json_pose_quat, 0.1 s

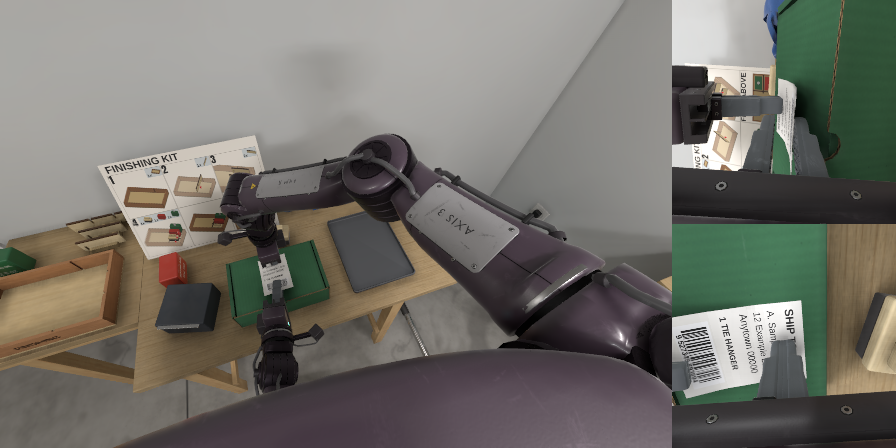R 513 61 895, 0 0 -100, 100 7 0, 0. L 426 58 904, 96 -8 -26, -26 2 -97, 16. Camera 123 -17 1567, 57 -14 -81, -25 -97 0
{"right": {"position": [0.513, 0.061, 0.895], "rotation": [0.001, 0.680, 0.733, 0.001], "gripper": 0.000}, "left": {"position": [0.426, 0.058, 0.904], "rotation": [0.411, -0.538, 0.583, -0.449], "gripper": 0.016}}

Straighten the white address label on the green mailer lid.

{"right": {"position": [0.512, 0.061, 0.891], "rotation": [-0.001, 0.680, 0.733, 0.001]}, "left": {"position": [0.413, 0.058, 0.906], "gripper": 0.056}}
